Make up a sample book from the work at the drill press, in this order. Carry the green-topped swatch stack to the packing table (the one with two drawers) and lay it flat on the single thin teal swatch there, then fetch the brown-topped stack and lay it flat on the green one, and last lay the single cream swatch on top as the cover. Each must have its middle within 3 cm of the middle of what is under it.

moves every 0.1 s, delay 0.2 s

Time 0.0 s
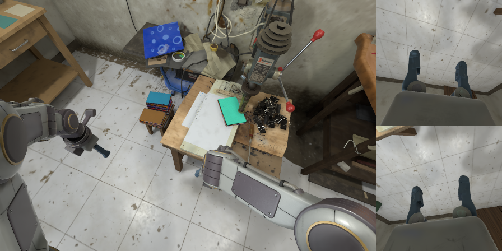C561 R516654277500600500593500463072e545562240 L419635297500600500593500463072e442536260 E522561

hold
E490497
E465491
E435483
E414478
E414478
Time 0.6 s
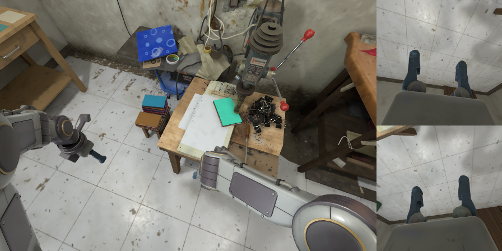C560 R512654278500600500595500470072e544562243 L414635291500600500595500470072e440536256 E518560

E436484
hold
hold
hold
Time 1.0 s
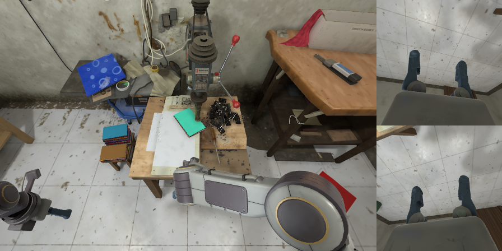C555 R495656279500600500600500503072e536564256 L398637258500600500600500503072e434538234 E498555

hold
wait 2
R501488503501499500490 L504493504501503499474
R501474506502499500500 L509485508501507499500
R502456510503498501500 L515474515502512498500
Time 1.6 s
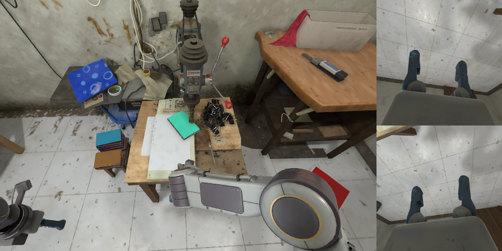C555 R494656279500600500600500505072e536564257 L398637256500600500600500505072e434538233 E497554

R503443513503497501500 L520466519503515498500
R504430516504496501500 L524459524503518497500
R504422518505496501500 L527454526504521496500
R504417521506496501500 L530451530504524495500
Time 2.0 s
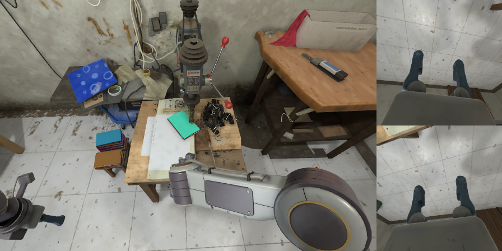C555 R494642282499600504600501508062e539554252 L403629261502600503600498492052e439534228 E497554

R504417522506495501500 L534451533505527495500
R505424524507494501500 L537455536505529495500
R505435526507494501500 L540462538506531495500
R506453527508494501500 L541472539506532494500
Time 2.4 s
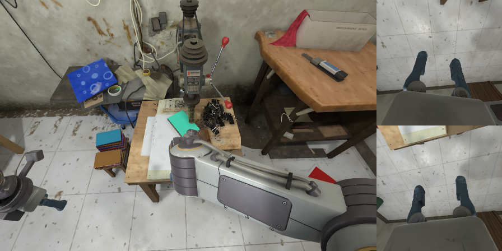C555 R496619288497600509599501512062e541545245 L411615269507600505595495469046e442531223 E497554

R506469528508494501500 L542482539506532494500
R506484528508494501500 L542491539506532493500
R506494528508494502500 L542497539506532493500
R506500528509494502500 L542501540506532493500
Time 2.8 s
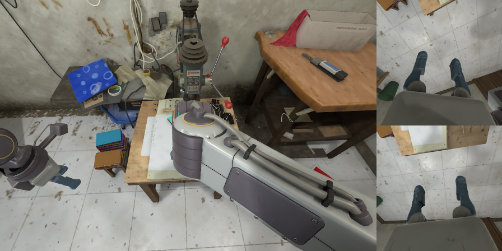C555 R498600297495598518598502520062e539540239 L426604283515599508576493435046e440532224 E497554

R506502527509493502500 L542503540506532494500
R506503527509494502500 L542504540507533494500
R505503527508494502500 L541505539507532494500
R505504525508494501500 L538505536506530494500
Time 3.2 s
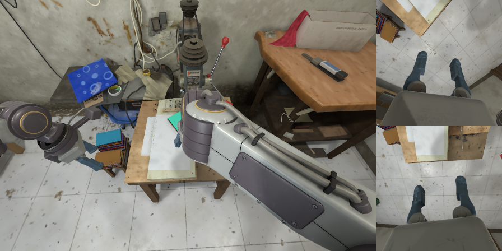C555 R500600306491596527596501527062e541541242 L439604296524597506547493412046e437538234 E497554

R504504523507495501500 L534505532505526494500
R504503518506496501500 L528504526505522495500
R503502514504497501500 L521504521504516496500
R502501508 L513503513503510497500
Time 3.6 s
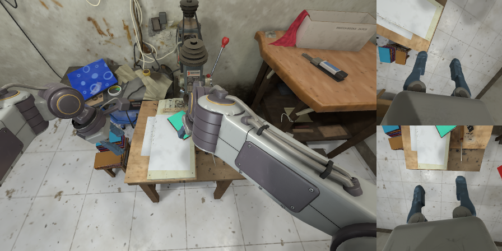C555 R501601313488594533595500533062e542543243 L450605306530595502518497402046e434546242 E497554

R501501504 L507502507
hold
hold
hold
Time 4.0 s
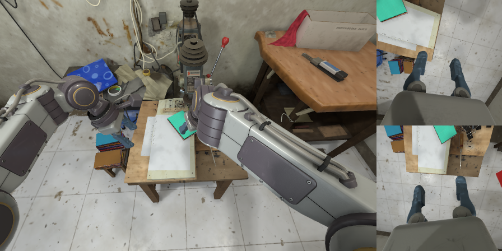C555 R502601317487592536594500535062e542544245 L456606311534594501504500400046e433553247 E497554

hold
R500502500 L499502500
R500505500e502507501 L499506500e500507501
R500511500e502512501 L500511500e500512501
R500516500e501518501 L500516500e500518500
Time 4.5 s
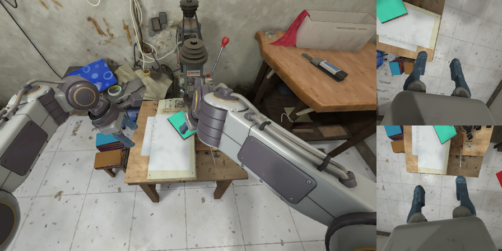C555 R502602317487592536594500535062e542544245 L456607311534594501503500400046e433554247 E497554

R500521500e501522500 L500521500e500522500
R500526500e501525500 L500526500e500525500
R500530500e501527501 L500530500e501527500
R500532500e501528501 L500532500e501527500
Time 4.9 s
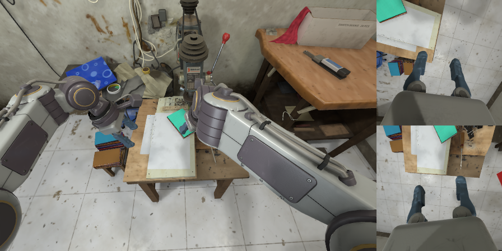C555 R502602317487592536594500535062e543544245 L456607311534594501503500400046e433553248 E497554

R500531500e501528501 L500531500e501527500
R500529500e501527500 L500529500e501527500
R500528500e501527500 L500527500e500527500
R500526500e501526499 L500526500e500527500
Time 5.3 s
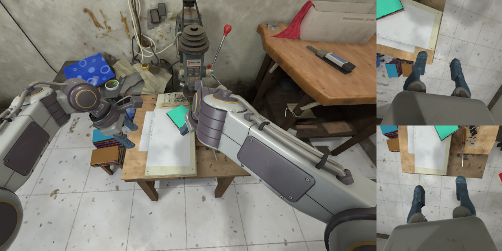C555 R502603317487592536594500535062e543545246 L456608311534594501504500400046e434554248 E497554

R500527500e501526500 L500526500e500527500
R500526500e501526500 L500526500e500526500
R500526500e500526500 L500526500e500526500
R500525500e500526499 L500525500e500526500
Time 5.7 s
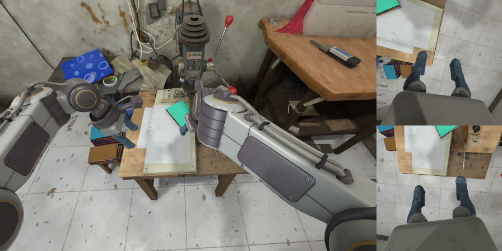C555 R502604317487592536594500535062e543545246 L456608311535594501503500400046e434554248 E497554

R500526500e500526499 L500526500e500527500
R500526500e501527500 L500527500e500527500
R500527500e501527500 L500527500e500527500
R500526500e501527500 L500526500e500526500
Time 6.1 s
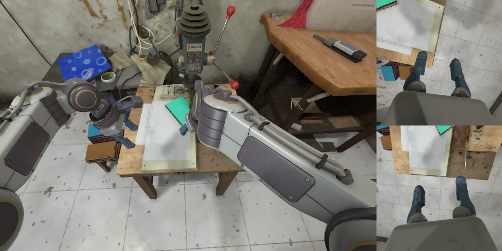C555 R502603317487592536594500535062e543544246 L456608311534594501503500400046e434553248 E497554

R500526500e500526499 L500525500e500526499
R500527500e500527500 L500527500e500527500
R500527500e500527499 L500527500e500527500
R500526500e500527499 L500527500e500527500
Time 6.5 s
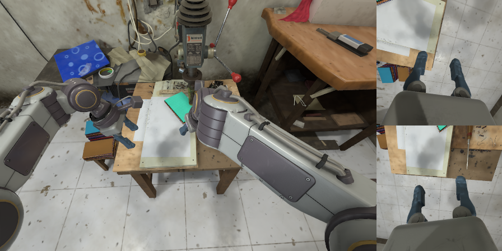C555 R502603317487592536594500535062e543544246 L456608311534594501503500400046e434553248 E497554

R500527500e501527500 L500527500e500527500
R500526500e501526500 L500526500e500527500
R499527500e501526500 L500527500e500526500
R500525500e500525499 L500525500e500526500
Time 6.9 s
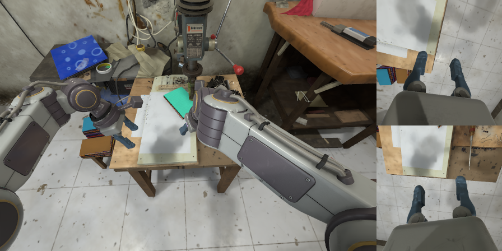C555 R502603317487592536594500535062e543545246 L456608311534594501503500400046e434554248 E497554

R500525500e500526499 L500525500e500526499
R500526500e501527499 L500526500e500527499
R500528500e501528500 L500528500e500528500
R500528500e501528500 L500528500e500528500
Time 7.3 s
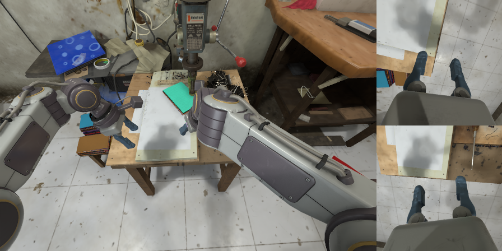C555 R502603317487592536594500535062e543545246 L456608311534594501503500400046e434554248 E497554

R500528500e501527500 L500528500e500528500
R500527500e501527500 L500527500e500527500
R500526500e500526499 L500526500e500526500
R500523500e500525499 L500523500e499526499
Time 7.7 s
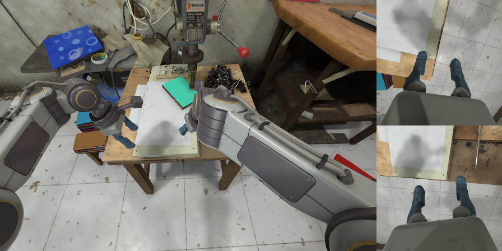C555 R502603317487592536594500535062e543545246 L456608311534594501503500400046e434554248 E497554

R500519500e499523498 L500518500e498524499
R500513500e500518498 L500513500e498518499
R500508500 L500508500
hold
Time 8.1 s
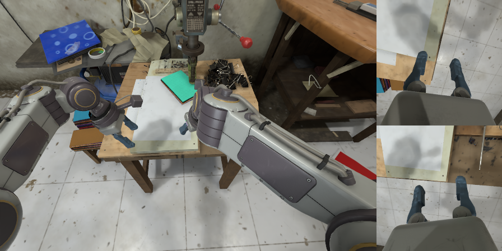C555 R502602317487592536594500535062e543544245 L456606311534594501503500400046e433554248 E497554

hold
hold
hold
B501504496
B504510491
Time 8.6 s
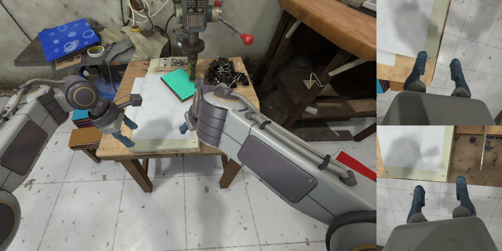C555 R502602317487592536594500535062e543544245 L456606311534594501503500400046e433554247 E497554

B506518485
B509525480
B511531474
B514536469
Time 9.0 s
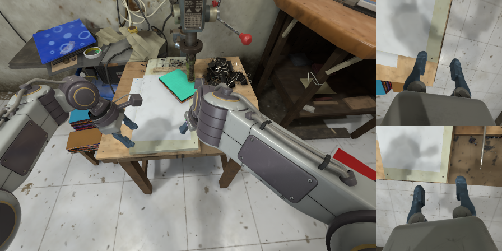C555 R502602317487592536594500535062e542544245 L456606311534594501503500400046e433554247 E497554

B516542464
B518547460
R498500501 B520552456
B522556452
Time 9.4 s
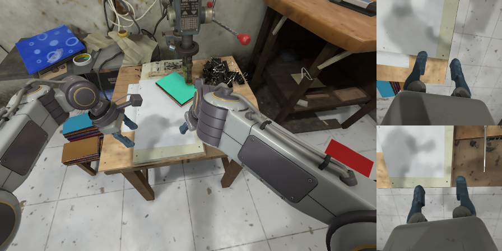C555 R502602317487592536594500535062e544544245 L456606311534594501503500400046e435554246 E497554

B523560448
B525563445
B526565443
B527567442
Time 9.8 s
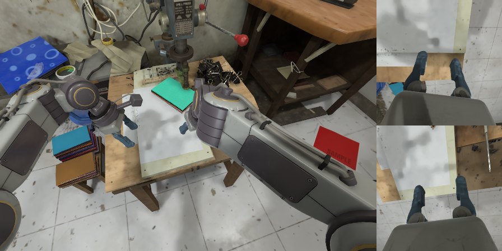C555 R502602317487592536594500535062e542544246 L456606311534594501503500400046e433554248 E497554

B528569441
B528570440
B528570439
B528569440
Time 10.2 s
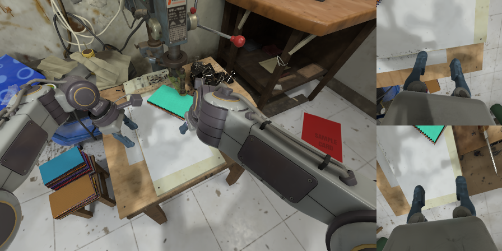C555 R502602317486592536594500535062e543544245 L456606311534594501503500400046e433554248 E497554

B528568441
B527567442
B526565444
B524561447
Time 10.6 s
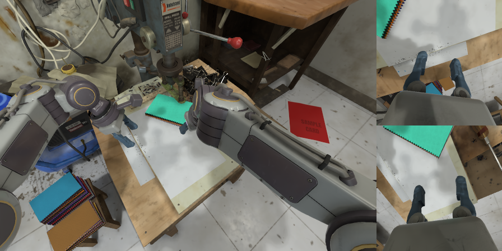C555 R502602317486592536594500535062e543545245 L456606311534594501503500400046e433554248 E497554

B523557450
B521554454
B519550458
B517544462
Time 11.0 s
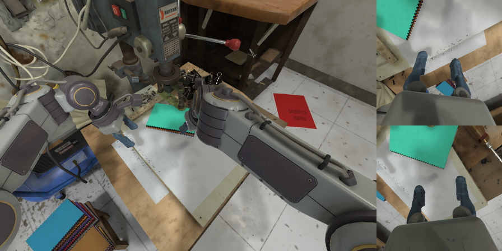C555 R502602317487592536594500535062e543545245 L456606311534594501503500400046e433554248 E497554

B514538467
B512533472
B510527477
B507521482
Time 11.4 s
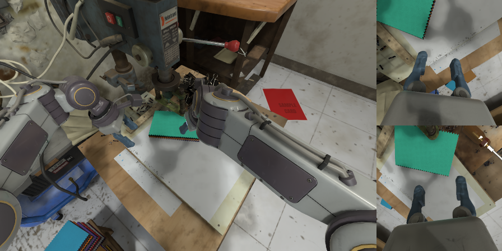C555 R502602317486592536594500535062e544545245 L456606311534594501503500400046e435554246 E497554

B505514488
B502507494
hold
hold
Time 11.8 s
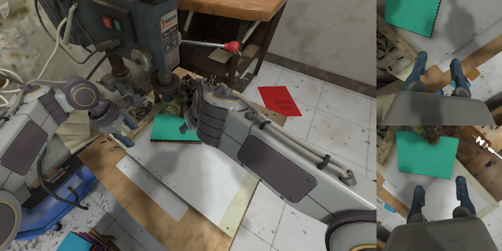C555 R502602317487592536594500535062e543545245 L456606311534594501503500400046e433554247 E497554

hold
hold
R498501502 L499501501
R495507507 L501507500
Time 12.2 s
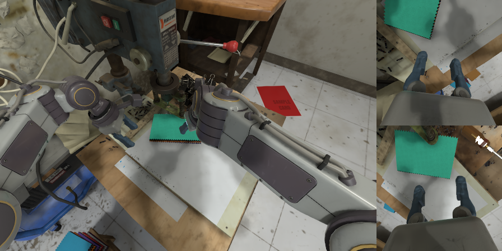C555 R502602317487592536594500535062e542545245 L456606311534594501503500400046e433554247 E497554

R490515514500499500500 L503515500
R485524522 L503523500500499500500
R481529528 L503529501
R481534527501499500500 L503534501
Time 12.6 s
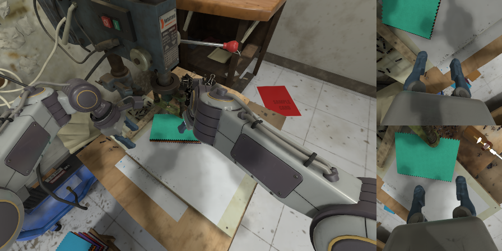C555 R499605321486592536594500535062e539549248 L456610311535594501504500400046e434554248 E497554

R483537523 L503537501
R489535515 L503535500
R495529508501499501500 L501529500
R498521503 L500521500
